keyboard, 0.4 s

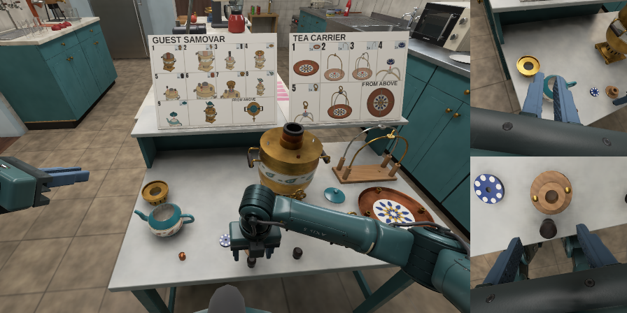R 44 549 263, 1 100 1, 100 -1 7, 71. L -306 298 299, 36 58 73, 90 0 -44, 14. Base. Camera 1346, 0 64 76, 100 0 0

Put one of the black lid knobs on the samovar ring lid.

R> f18 k1 q1 x18
